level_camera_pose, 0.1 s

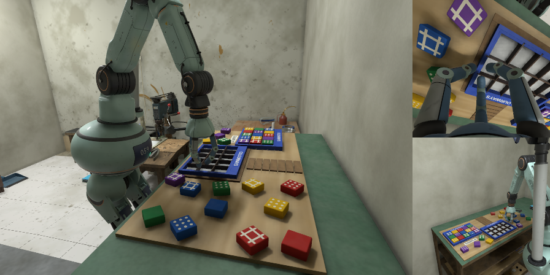R -30 297 716, -1 100 1, 36 0 93, 21, tips 0 -19 146, 16 9 147, -16 9 147. Base. Camera 366, -1 29 96, 100 5 0
R493574429499600501536500593021t500500500i500500500m500500500 B500500500

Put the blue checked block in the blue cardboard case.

R489574417499600500538500592021
